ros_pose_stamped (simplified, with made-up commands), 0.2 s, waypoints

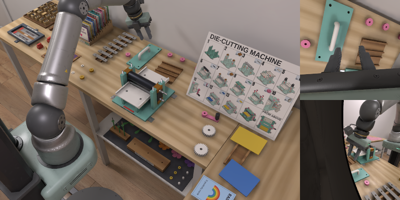R 710 156 140, 19 -23 -96, 39 -87 29, 36. Camera -168 -634 981, 50 45 -74, 63 -78 -5
pose: {position: {x: 0.7100, y: 0.1563, z: 0.1398}, orientation: {x: 0.966, y: 0.213, z: 0.066, w: 0.134}}
gripper: {position: 0.0356}

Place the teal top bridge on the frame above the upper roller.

pose: {position: {x: 0.7207, y: 0.1703, z: 0.1182}, orientation: {x: 0.990, y: 0.113, z: 0.044, w: 0.067}}
